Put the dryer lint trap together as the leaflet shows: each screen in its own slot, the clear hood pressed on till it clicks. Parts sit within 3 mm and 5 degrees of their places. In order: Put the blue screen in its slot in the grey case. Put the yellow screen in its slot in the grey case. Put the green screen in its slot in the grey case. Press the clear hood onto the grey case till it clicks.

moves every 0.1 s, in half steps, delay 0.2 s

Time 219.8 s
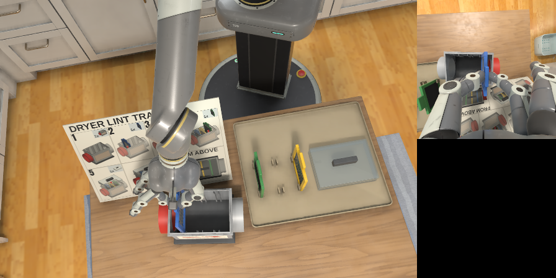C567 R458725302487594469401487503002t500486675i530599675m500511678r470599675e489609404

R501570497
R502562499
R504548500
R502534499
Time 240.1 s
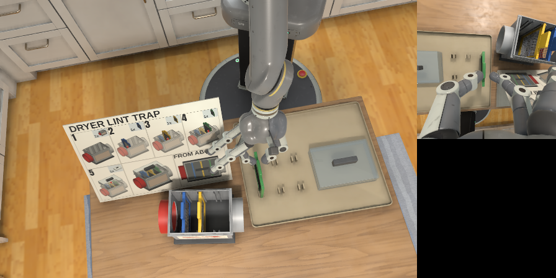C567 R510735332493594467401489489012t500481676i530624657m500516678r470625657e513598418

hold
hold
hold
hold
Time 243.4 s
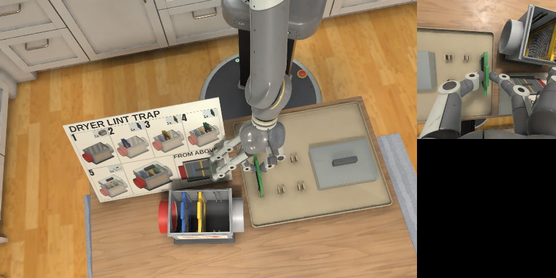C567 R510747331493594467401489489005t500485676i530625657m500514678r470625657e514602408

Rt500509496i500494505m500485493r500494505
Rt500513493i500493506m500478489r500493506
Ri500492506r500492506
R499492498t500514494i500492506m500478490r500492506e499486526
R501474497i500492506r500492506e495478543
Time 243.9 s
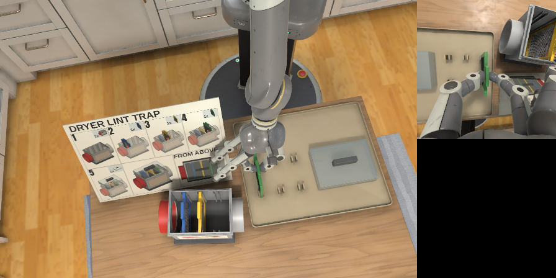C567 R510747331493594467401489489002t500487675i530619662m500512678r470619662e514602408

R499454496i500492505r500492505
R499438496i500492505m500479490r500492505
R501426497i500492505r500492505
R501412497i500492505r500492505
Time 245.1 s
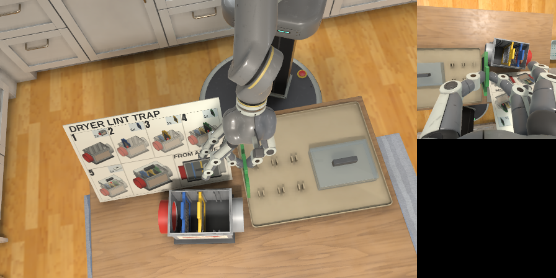C567 R497708318491594467401489495002t500487675i530595676m500512678r470598675e509597422

R446502448498508501500r500498501
R460502455499506503500
R473502468
R485500478498502501500
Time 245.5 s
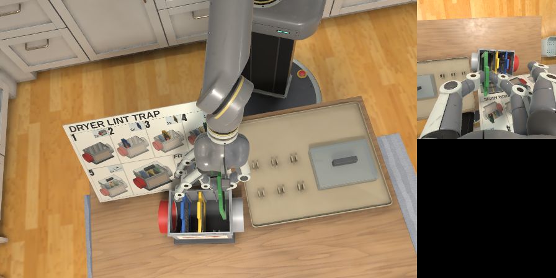C567 R483707306490594468401489501002t500487675i530595676m500512678r470596676e505601412

R496500489498502501500
R507500495
hold
hold
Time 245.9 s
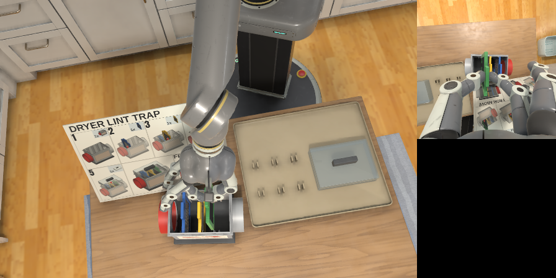C567 R478708302489594468401490503002t500487675i530595676m500512678r470595676e505602410

hold
hold
hold
hold
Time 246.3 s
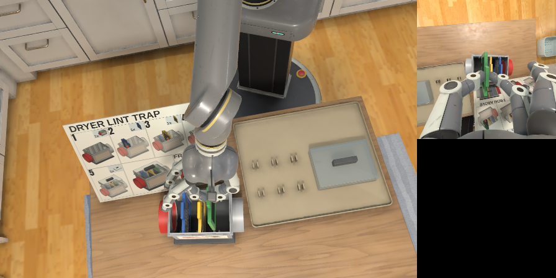C567 R480707302488594468401489503002t500487675i530595676m500512678r470595676e506601411

R496508495
hold
hold
hold
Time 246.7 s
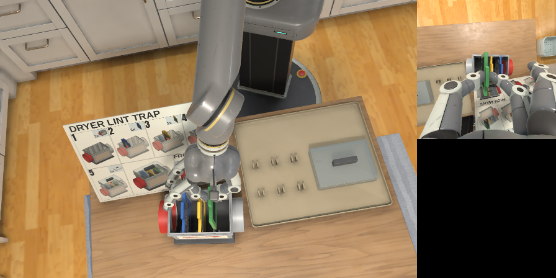C567 R480707302488594468401489503002t500487675i530595676m500512678r470595676e505602410

hold
hold
hold
hold
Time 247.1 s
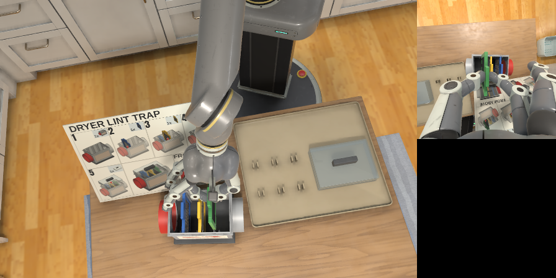C567 R480707302488594468401489503002t500487675i530595676m500512678r470595676e504602410

hold
hold
hold
hold
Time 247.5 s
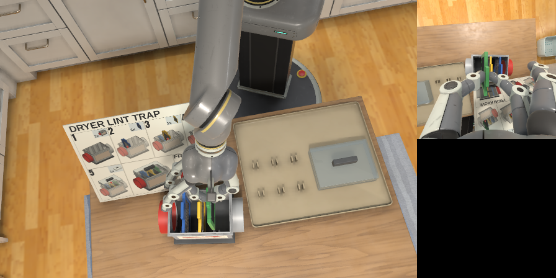C567 R479708302489594468401489503002t500487675i530595676m500512678r470595676e504602410

hold
hold
hold
hold
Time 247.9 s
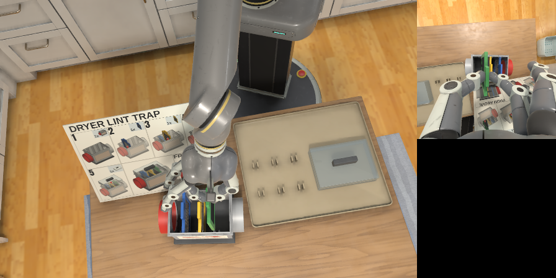C567 R479708301489594468401489503002t500487675i530595676m500512678r470595676e505602410

hold
hold
hold
hold
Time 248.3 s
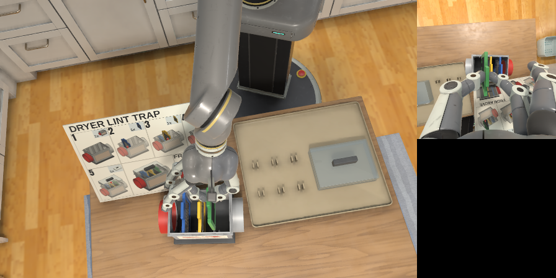C567 R479707302489594468401489503002t500487675i530595676m500512678r470595676e505602411

hold
R501504497
hold
hold
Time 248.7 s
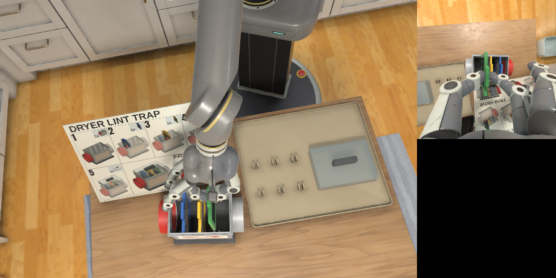C567 R480707302488594468401489503002t500487675i530595676m500512678r470595676e505602411

hold
hold
hold
hold
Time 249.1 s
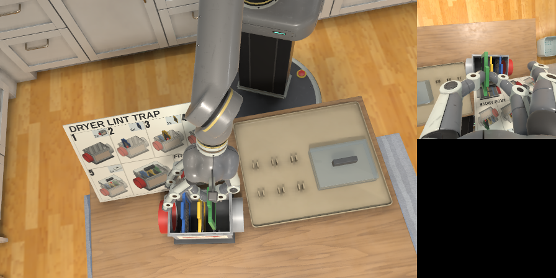C567 R480707302488594468401489503002t500487675i530595676m500512678r470595676e505602411

hold
hold
hold
hold
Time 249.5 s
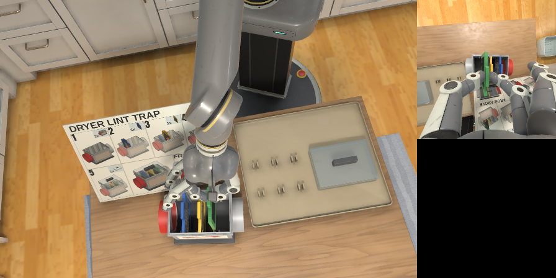C567 R479707302488594468401489503002t500487675i530595676m500512678r470595676e505602410

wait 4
R504516499
R506528498501500502500
R507534497
R507532495501500502500
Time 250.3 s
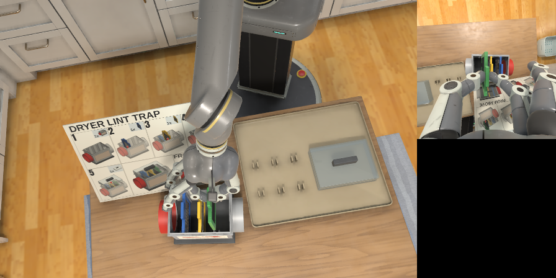C567 R480710302488594468401489503002t500487675i530595676m500512678r470595676e505602409

R504526499
R504518499
hold
R503504497
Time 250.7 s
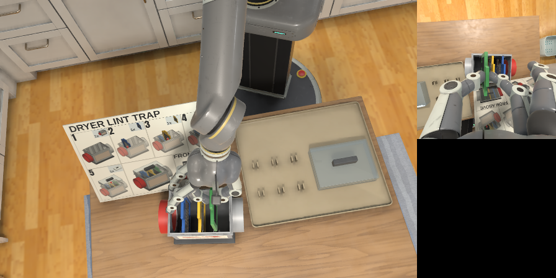C567 R480715302487594468401488503002t500487675i530595676m500512678r470595676e505603408

hold
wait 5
R502508495
R502512495
R501516497
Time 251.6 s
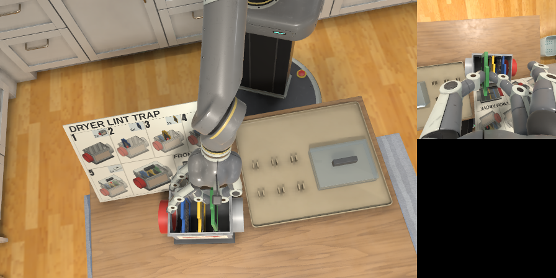C567 R481715302487594468401488503002t500487675i530595676m500512678r470595676e505603407

R501520497
R501522497
R501524497
R501534497
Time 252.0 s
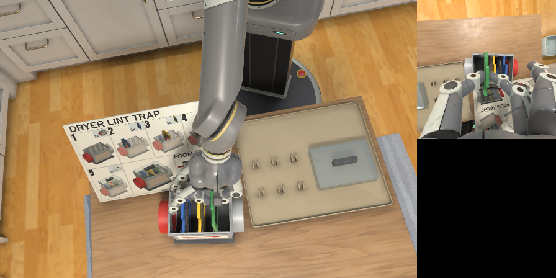C567 R481719302487594468401488503002t500487675i530595676m500512678r470595676e505604406

R501546497
R500562496e480512486
R501574497e480516480
R499572498498500501500e483516479
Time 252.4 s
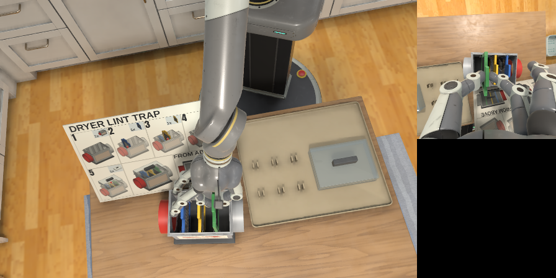C567 R481728302487594468401488503002t500487675i530595676m500512678r470595676e504607401

R501564497
R501552497
R503538497
R503526497
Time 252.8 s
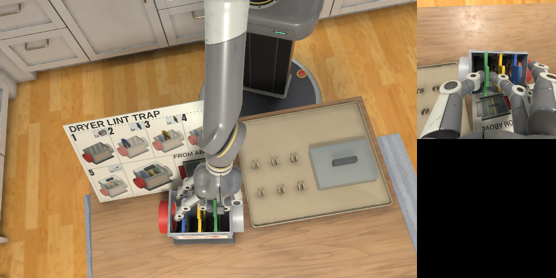C567 R480742302487594468401488503002t500487675i530595676m500512678r470595676e503612395

R504520499
hold
hold
R501506497
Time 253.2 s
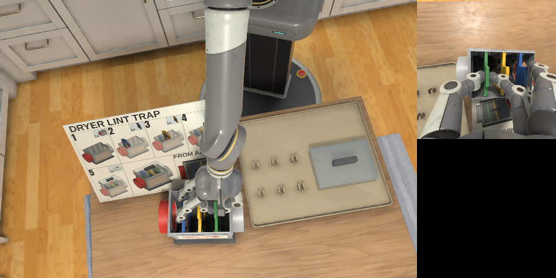C567 R480745302487594467401488503002t500487675i530595676m500512678r470595676e504613393

hold
Rt500510496m500484493
R501504497t500503499m500494498
R501500497t500499500m500501500
R501484497t500498500m500502500
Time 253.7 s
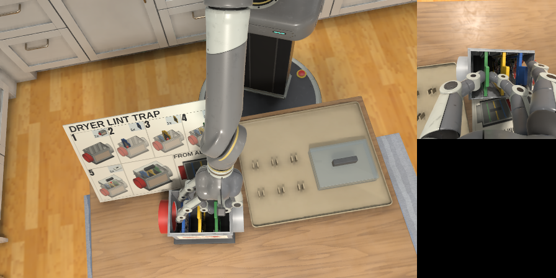C567 R481745302487594467401487503002t500487676i530595676m500513678r470595676e503613393

R504466499t500497500m500503500
R519452506502498499500
R542452514502496499500
R571472524501496497500t500498500i500514493r500515492
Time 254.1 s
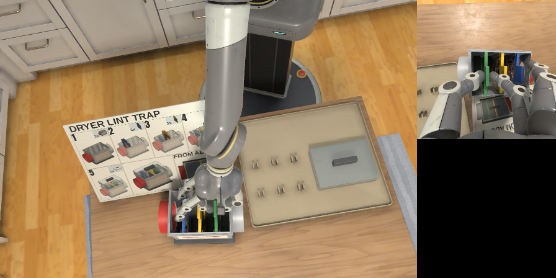C567 R481739302487594467401488503008t500484676i530595676m500516678r470595676e504609398

R593492535501494497500t500498500i500517491r500520489
R603502540501492497500i500516490r500522486
R603504540501494497500i500516489r500515489
R597506540501494497500i500513491r500510492
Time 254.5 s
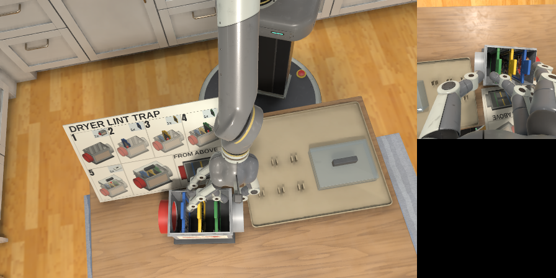C567 R496733309490594467401490499011t500482676i530608669m500516678r470611668e512604405

R594508539502494495500i500509493
R590512539502494495500r500503497
R586512536502494495500i500502498
R584516536502496495500
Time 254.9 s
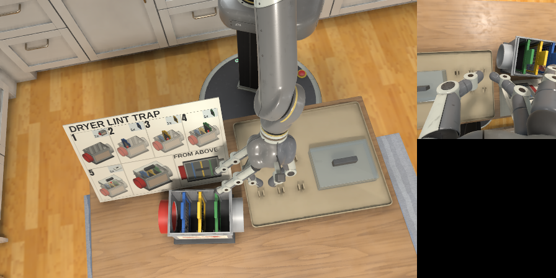C567 R519734319494594467401491494011t500481676i530623659m500516678r470624658e519601410

R580520536500496496500
R586520536500494496500i500503497e530490527
R596522538e530494523
R596526538501496497500e539496519
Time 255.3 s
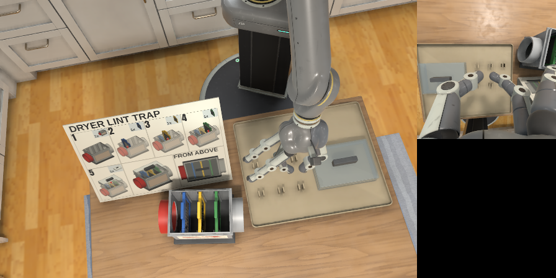C567 R538737328497594467401494491011t500481676i530622660m500516678r470624657e525600413

R593528537501496497500e546498519
R581528533501496497500
R566526528
R555522522
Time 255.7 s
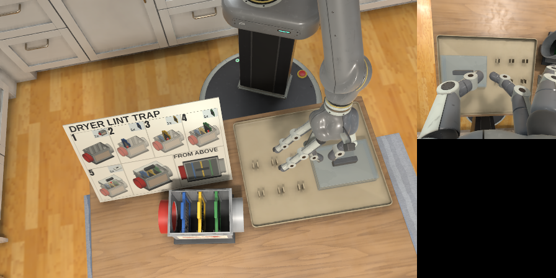C567 R559742337500595467401496488011t500481676i530622659m500516678r470624657e534601414

R545518517
R531514509500498500500
R519510506
R510506503
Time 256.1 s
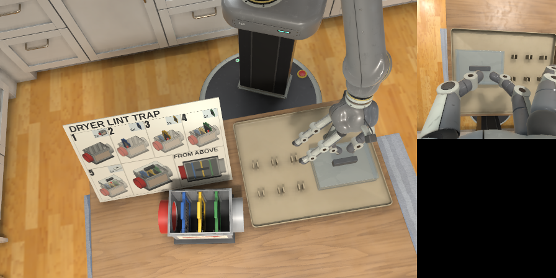C567 R570746342500595467401496487011t500481676i530622659m500516678r470624657e541603414

R502504499
hold
hold
hold
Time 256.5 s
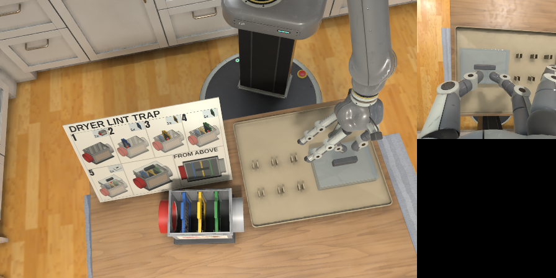C567 R572746343501595467401496486011t500481676i530622659m500516678r470624657e542603414

hold
hold
R499500496
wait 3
R500516494t500492500m500508500
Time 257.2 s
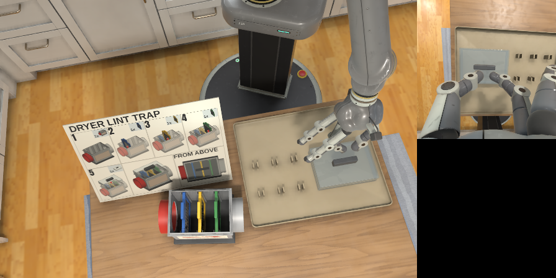C567 R572746343501595467401496486011t500481676i530622659m500516678r470624657e542603414

R501528491t500483500m500517500
R500530489t500477500m500523500
R500530489t500474500m500526500
R500530489t500477500m500522500
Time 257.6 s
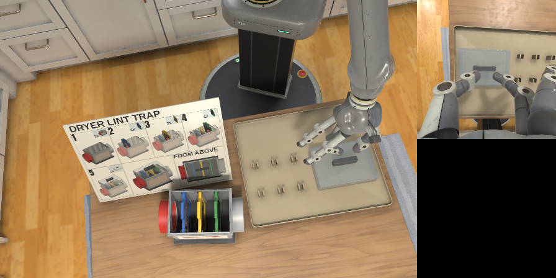C567 R572751342501595468401496486040t500468676i530622659m500532678r470624657e544605411

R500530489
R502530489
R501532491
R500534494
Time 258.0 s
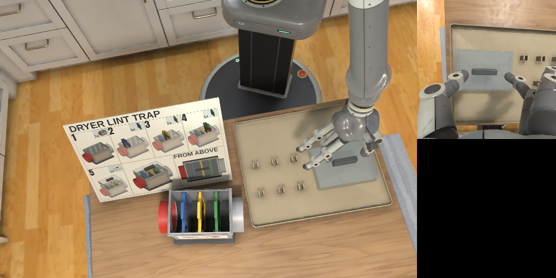C567 R572757340501595468401496486083t500446676i530622659m500553678r470624657e548609407

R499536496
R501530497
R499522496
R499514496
